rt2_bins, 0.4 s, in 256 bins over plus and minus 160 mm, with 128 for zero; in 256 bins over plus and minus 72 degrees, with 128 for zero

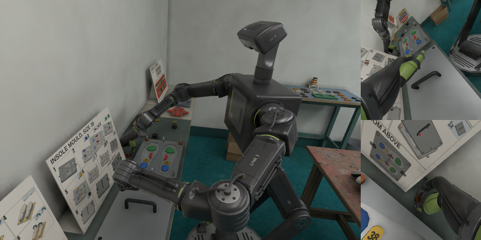R 569 -194 15, -1 -1 -100, 100 -3 -1, 18, tips 15 30 124, 24 63 125, 6 62 125, -10 40 62, -21 39 56. L 464 183 82, 0 -1 -100, 21 98 -1, 0, tips 65 -95 79, 23 -80 105, 5 -84 111, -13 -78 106, -31 -68 91. Base. Camera 417 799 699, -10 -89 -44, -99 9 5

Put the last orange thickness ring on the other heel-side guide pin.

0 128 128 144 128 128 128 217 128 128 128 128 128 128 128 128 128 128 128 128 128 128 128 128 128 128 128 128 128 255 128 128 128 128 128 128 128 128 128 128 128 128 128 128 128 128 128 128
